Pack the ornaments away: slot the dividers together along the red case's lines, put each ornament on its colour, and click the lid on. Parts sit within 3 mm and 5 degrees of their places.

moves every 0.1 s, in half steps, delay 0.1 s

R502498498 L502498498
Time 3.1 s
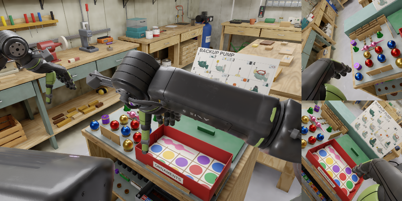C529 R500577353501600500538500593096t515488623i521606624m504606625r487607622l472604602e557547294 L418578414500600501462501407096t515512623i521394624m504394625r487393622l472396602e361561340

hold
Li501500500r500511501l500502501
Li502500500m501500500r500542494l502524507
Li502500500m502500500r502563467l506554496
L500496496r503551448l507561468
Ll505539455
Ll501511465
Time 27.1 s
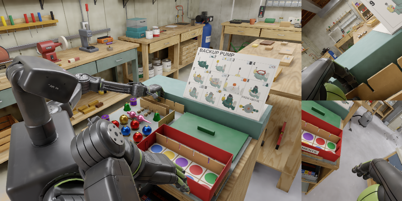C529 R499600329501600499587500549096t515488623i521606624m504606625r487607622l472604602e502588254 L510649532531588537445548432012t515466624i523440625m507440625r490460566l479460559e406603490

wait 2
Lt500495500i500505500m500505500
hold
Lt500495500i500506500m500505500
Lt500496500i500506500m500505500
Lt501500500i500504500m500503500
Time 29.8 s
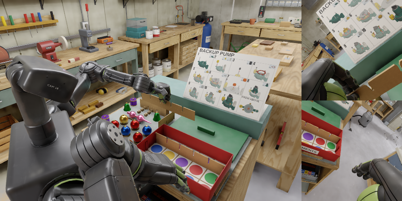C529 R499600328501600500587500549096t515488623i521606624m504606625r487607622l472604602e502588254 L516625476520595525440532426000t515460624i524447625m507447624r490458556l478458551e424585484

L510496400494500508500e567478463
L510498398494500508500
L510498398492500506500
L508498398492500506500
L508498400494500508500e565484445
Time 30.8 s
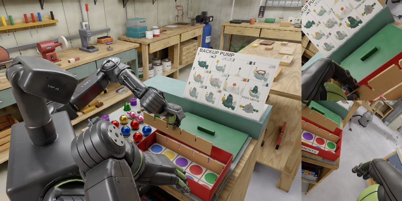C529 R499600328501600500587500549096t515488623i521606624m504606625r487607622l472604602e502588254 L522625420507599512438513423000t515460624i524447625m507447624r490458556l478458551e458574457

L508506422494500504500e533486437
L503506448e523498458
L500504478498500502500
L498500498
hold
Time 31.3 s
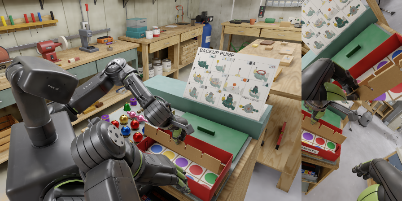C529 R499600328501600500587500549096t515488623i521606624m504606625r487607622l472604602e503587254 L523626403503600508438508422000t515460624i524447625m507447624r490458556l478458551e465571444

hold
hold
hold
L498498502
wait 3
L498504500506502494500
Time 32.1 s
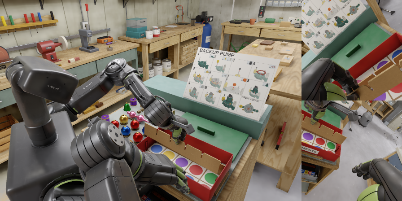C529 R499600328501600500587500549096t515488623i521606624m504606625r487607622l472604602e503587254 L523626403503600508437508422000t515460624i524447625m507447624r490458556l478458551e465571444

L498512498512502488500
L498518498
L498518498504500496500
L502514498
L504508496
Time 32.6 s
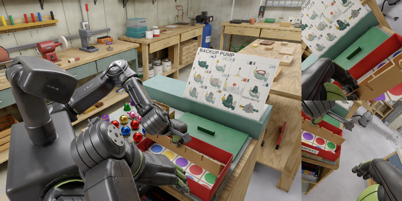C529 R499600328501600500587500549096t515488623i521606624m504606625r487607622l472604602e503588254 L524631402508599514437516424000t515460624i524447625m507447624r490458556l478458551e466572442

L502504498498500500500
L498502500496500498500
L496508502496500496500
L496516502496500496500
L498524502496500496500
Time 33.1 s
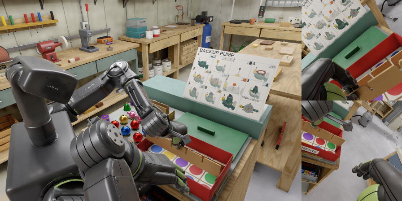C529 R499600328501600500587500549096t515488623i521606624m504606625r487607622l472604602e503587254 L524633402510599512438515423000t514460624i524447625m507447624r490458556l478458551e467573442

L498528502
L498536500
L500542498
L500542498
L500536500e508514494
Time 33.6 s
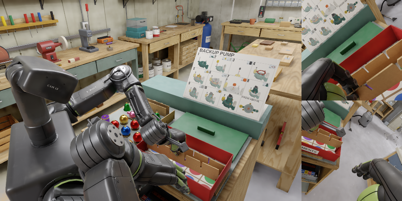C529 R499600328501600500587500549096t515488623i521606624m504606625r487607622l472604602e502588254 L524642402511599511438515423000t514460624i523447625m506447624r490458556l478458551e469578444

L500528500
L500520500
hold
hold
hold
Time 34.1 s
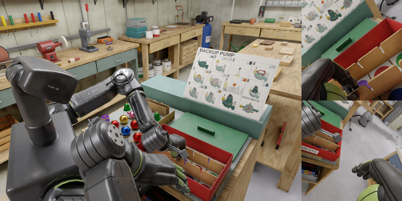C529 R499600328501600500587500549096t515488623i521606624m504606625r487607622l472604602e503588254 L524648402511599510438515423000t514460624i524447625m507447624r490458556l478458551e470581443

L498498502t501492498i499504499m500503499
Lt499500500i500501500m500501500
Lt500502500i500498500m500498500
Lt500504500i500496500m500496500
Li500496500m500496500
Li500497500m500497500
Li500497500m500497500r500501504l501502502
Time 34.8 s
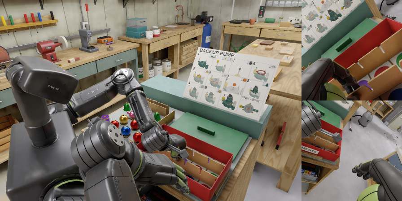C529 R499600328501600500587500549096t515488623i521606624m504606625r487607622l472604602e503588254 L524648402511599510438515423007t514464624i524443625m507443625r490458556l478458551e470581443

Lt501501500i500497500l500501503
Lt501502500r500501507l500501504
Ll500501503
L498482500r500500504l501503504
L498454500r500500502l501502503
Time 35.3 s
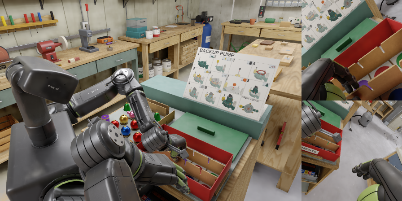C529 R499600328501600500587500549096t515488623i521606624m504606625r487607622l472604602e503587254 L524648402511599510438515423012t515466624i524440625m507440625r490459563l478460556e470581443

L494434518r500500502l501501503
L487432548
L482446578498500502500e449470561
L480466598496500504500e440482573
L480484606496500504500e436498579
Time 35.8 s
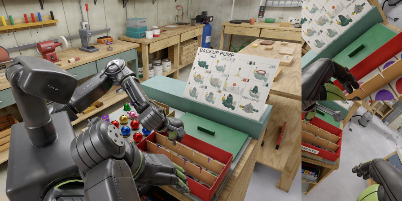C529 R499600328501600500587500549096t515488623i521606624m504606625r487607622l472604602e503587254 L522633414510599510438514423012t515467624i524440625m507440625r490459566l479462559e462574451

L480494608496500504500e434508575
L478500608e430512571
L478500606498500502500e429514562
L480498606496500502500e427516558
L480498608496500504500e427520552
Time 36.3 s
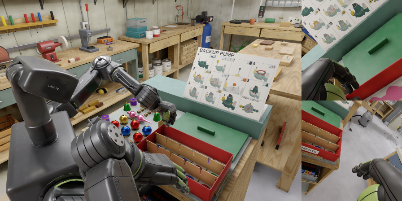C529 R499600328501600500587500549096t515488623i521606624m504606625r487607622l472604602e502588254 L516632443508599507438510423012t515467624i524440625m507440625r490459566l479461559e444575471

L480498608e429520544
L478500608498500502500e429522538
L478498608496500502500e431520533
L480498608496500502500e437520527
L482498606496500502500e448520521
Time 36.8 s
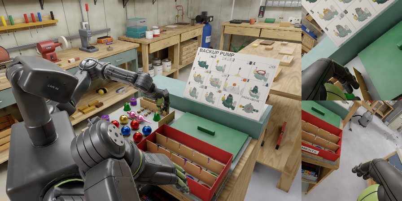C529 R499600328501600500587500549096t515488623i521606624m504606625r487607622l472604602e502588254 L511632472505600504437506422012t515467624i524440625m507440625r490459566l479461559e425581483

L480498608498500504500e454522517
L480498606498500502500e460520513
L480498606498500502500e466516509
L482502606498500502500e476516507
L482506606498500502500e484516506
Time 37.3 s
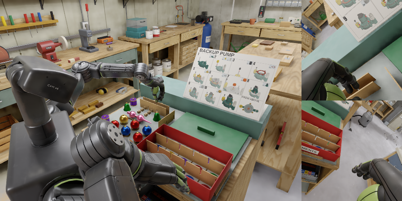C529 R499600328501600500587500549096t515488623i521606624m504606625r487607622l472604602e502588254 L506632501502600501437502422012t515467624i524440625m507440625r490459566l479461559e413586487

L484518592498500502500e490514504
L486534572
L491530544500500500500
L496516518
hold
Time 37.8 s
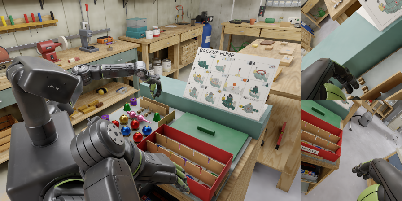C529 R499600329501600499587500549096t515488623i521606624m504606625r487607622l472604602e502588254 L502639520501600499437500422012t515467624i524440625m507440625r490459566l479461559e410590488

hold
hold
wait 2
L500496496
hold
hold
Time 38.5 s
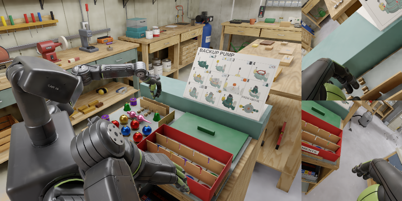C529 R499600329501600499587500549096t515488623i521606624m504606625r487607622l472604602e502588254 L502639520501600500437500422012t515467624i524440625m507440625r490459566l479461559e410591489

hold
L498520500
L496542500
L496546502
L498532500
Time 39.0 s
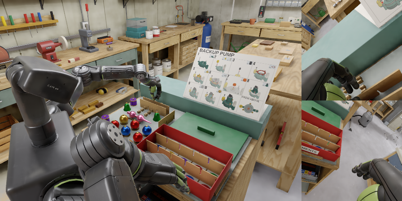C529 R499600328501600500587500549096t515488623i521606624m504606625r487607622l472604602e502588254 L502643520501600500437500422012t515467624i524440625m507440625r490459566l479461559e410592489

L498518500
hold
hold
hold
Lt500496501i500505500m500504501
hold
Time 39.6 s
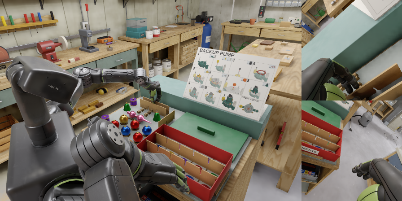C529 R499600328501600500587500549096t515488623i521606624m504606625r487607622l472604602e502588254 L502648520501600500437500422012t515467624i524440625m507440625r490459566l479461559e410594489

Lt500495500i500506500m500505500
Lt500494500i500506500m500506500
L500482498t500494500i500505500m500505500
L500454498t501494498i499503499m499502499l500499500
L500424496t501487494i498505497m499504496r500500497l500499498e498468494
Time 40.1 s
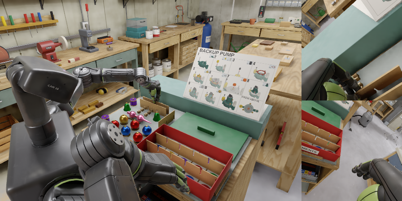C529 R499600329501600499587500549096t515488623i521606624m504606625r487607622l472604602e502588254 L502646520501600500437500422000t515462626i524447626m507447626r490459566l479461559e410594489

L500402494500502500500t502482492i498507496m499507495
L509408472500510500500r500500497l501500497
L521434436500522500500i498509497m499509496r500500497l501500498
L530462411502530500500l500500498
L534480401502534498500r500500497l500500498
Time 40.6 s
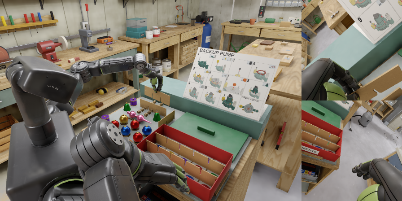C529 R499600328501600499587500549096t515488623i521606624m504606625r487607622l472604602e502588254 L505626511501600500429501430000t515460624i524447626m506446625r490460562l479461556e411586488

L534492401502536498500e512490496
L534498399502538498500r500500497l500499498e518488494
L534498399502536498500e524488493
L534500399500536498500
L534498401500536498500r500499498l500499498
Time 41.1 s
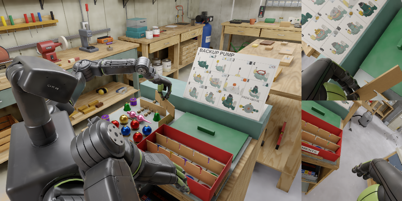C529 R499600328501600500587500549096t515488623i521606624m504606625r487607622l472604602e502588254 L515624484503600502410504457000t515460624i524447626m506447625r490460558l479460553e415584486

L534500401500536498500
L534498401502536498500
L534498401502536498500r499499499l500499499e546490483
L534498399500536498500e548490481
L534496401500536496500e550494479
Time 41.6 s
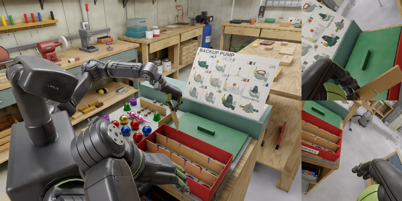C529 R499600328501600500587500549096t515488623i521606624m504606625r487607622l472604602e502588254 L525624457505600502401505490000t515460624i524447626m506447625r490458556l478458551e426583483

L534498401500536498500e555498475
L534498401502536498500e557498471
L534498401502534498500e559500467
L534498401500536496500e559502465
L534498401500536496500
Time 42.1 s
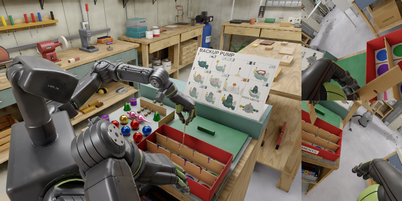C529 R499600328501600500587500549096t515488623i521606624m504606625r487607622l472604602e502588254 L535624430507600501403507522000t515460624i524447626m506447625r490458556l478458551e441581476

L532498403502536498500
L532498401502536498500
L534498401500536496500
L530502409500532496500e555512445
L526506423500528498500e545510449
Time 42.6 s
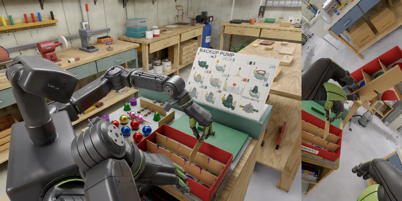C529 R499600328501600500587500549096t515488623i521606624m504606625r487607622l472604602e502588254 L545624403510600499416508553000t515460624i524447626m506447625r490458556l478458551e458585463

L517504446500520498500
L505502476
L498498498500502498500
hold
hold
